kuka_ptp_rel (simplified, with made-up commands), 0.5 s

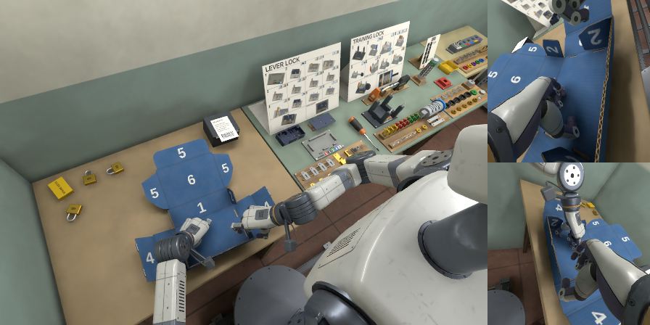R joints 25 27 -77 128 8 -73 51, 303 48 96, -6 13 -99, 80 60 3, 27, tips 16 18 106, 16 77 108, 6 44 74, -10 40 66, -21 39 59. L joints 11 41 -39 101 63 -54 -40, 416 156 -1, -2 -1 -100, -37 93 0, 29, tips 16 -17 107, 16 -77 108, 6 -44 74, -10 -40 66, -21 -39 60. Torso joints 799. Base. Camera 197 306 934, 32 -43 -84, -67 -73 12

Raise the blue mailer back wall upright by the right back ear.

R: PTP_REL {A1 0.13, A2 4.05, A3 1.19, A4 2.50, A5 1.83, A6 1.31, A7 -0.53}
R: GRIP(28.1)
L: PTP_REL {A1 -0.03, A2 0.02, A3 0.01, A4 -0.03, A5 0.06, A6 0.04, A7 -0.08}
L: GRIP(25.8)
